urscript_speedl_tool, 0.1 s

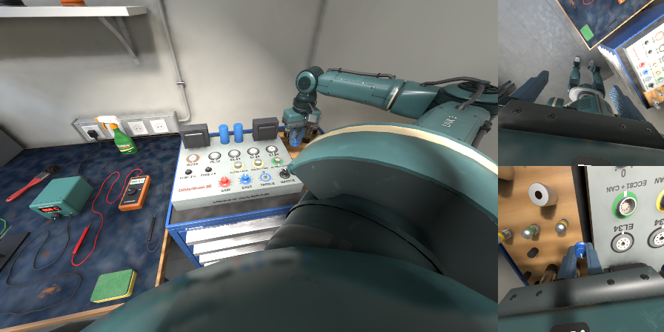R 170 362 500, 0 100 0, -97 0 -25, 18. L -344 -32 25, 0 100 0, 65 0 76, 110. Base. Head -49 44. Camera 458, 0 70 71, 100 0 0

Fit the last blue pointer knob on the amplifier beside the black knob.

speedl(in_tool([0.149, 0.188, -0.027, 0.00, 0.00, 0.00]), a=5) # right
rq_move(254) # right
speedl(in_tool([0.000, 0.000, 0.000, 0.00, 0.00, 0.00]), a=5) # left
rq_move(0) # left
set_base([0.000, 0.000, 0.00])
set_head([0.00, 0.00])
